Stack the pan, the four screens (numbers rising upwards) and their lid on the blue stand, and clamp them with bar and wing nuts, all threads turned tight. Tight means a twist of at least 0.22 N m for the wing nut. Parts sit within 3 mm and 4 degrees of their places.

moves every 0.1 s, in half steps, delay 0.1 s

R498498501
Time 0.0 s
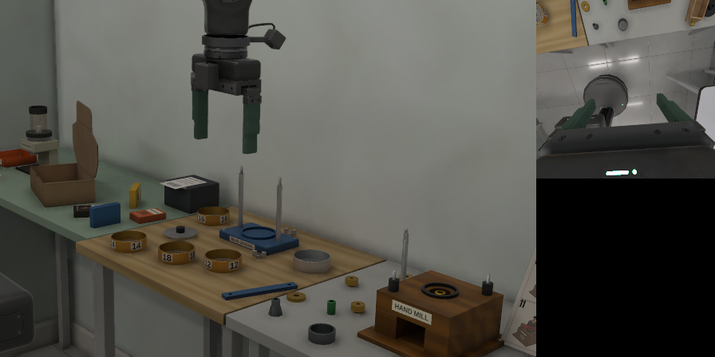C515 R486574568500600500565500424110e400481570

B503502500
B511507501
B521513503
B531520505
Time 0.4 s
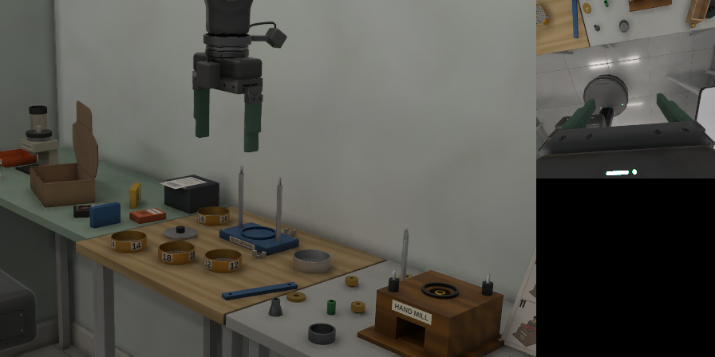C515 R487574573500600500565500424110e401481576

B540525505
B547529506
B551532507
B552533507
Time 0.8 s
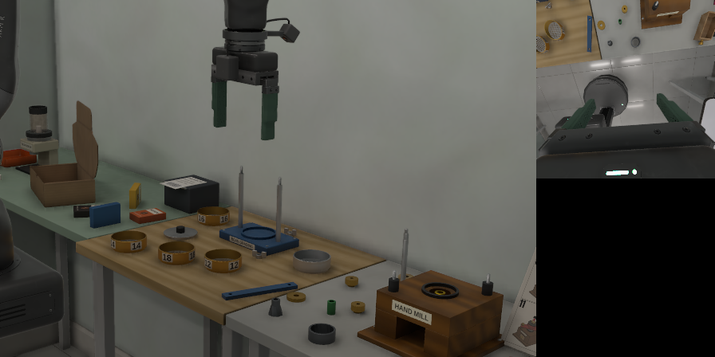C515 R494574599500600500567500425110e408481599

B552533507
B551532507
R497500499 B547530506
B541526505
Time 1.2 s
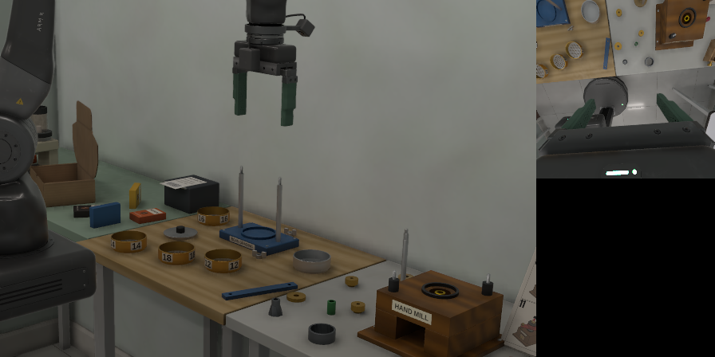C515 R501574627500600500568500427110e415481625

B533521504
B524515503
B513508502
hold
